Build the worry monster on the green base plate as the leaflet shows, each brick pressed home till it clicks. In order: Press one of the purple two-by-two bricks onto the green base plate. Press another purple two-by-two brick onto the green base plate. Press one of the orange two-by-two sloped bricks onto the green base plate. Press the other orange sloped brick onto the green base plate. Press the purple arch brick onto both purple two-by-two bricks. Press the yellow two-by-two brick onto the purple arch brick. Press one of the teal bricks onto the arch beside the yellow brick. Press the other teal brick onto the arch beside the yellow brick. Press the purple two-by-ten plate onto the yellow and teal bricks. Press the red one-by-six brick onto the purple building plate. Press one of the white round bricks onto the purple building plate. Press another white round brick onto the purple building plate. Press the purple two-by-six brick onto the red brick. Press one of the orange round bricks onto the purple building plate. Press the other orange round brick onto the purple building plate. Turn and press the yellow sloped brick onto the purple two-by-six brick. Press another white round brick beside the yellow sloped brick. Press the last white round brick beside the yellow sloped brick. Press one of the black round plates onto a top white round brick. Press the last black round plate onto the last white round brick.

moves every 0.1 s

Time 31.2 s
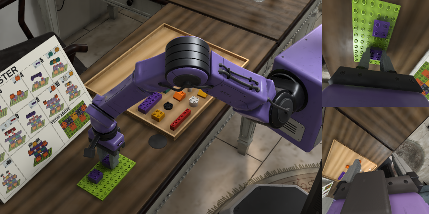C545 R572694637500600500598500520094e641652590 L457763456500600500418500557030e509647432

hold
hold
L500502500
hold
hold
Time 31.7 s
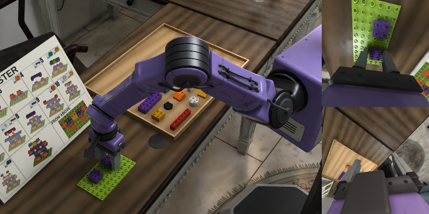C545 R572693637500600500598500520094e641652590 L457763456500600500418500557041e509647432

hold
L501491501
L504481504
L516476516
L531478531
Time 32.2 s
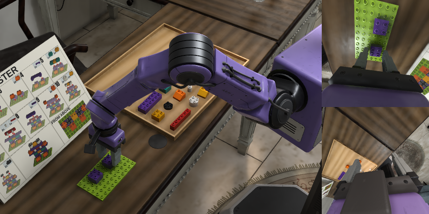C545 R572693636500600500598500520094e640652590 L458758457499600500418499557041e512644432

L544485545500501500500
L552492553
L555497557500502499500
L557500558
